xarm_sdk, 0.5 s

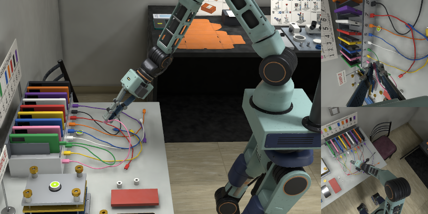R 591 -58 161, 64 23 -73, -63 -38 -68, 12. Base. Camera 532 1285 1041, -8 -84 -53, -100 7 4
arm.set_servo_cartesian([591.4, -58.4, 161.2, -137.3, -5.3, -64.2])
arm.set_gripper_position(74)
base.move(0.0, 0.0, 0.0)

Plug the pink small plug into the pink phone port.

arm.set_servo_cartesian([620.1, -30.6, 149.3, -117.0, -3.0, -59.2])
arm.set_gripper_position(0)
base.move(0.0, -0.1, 0.0)
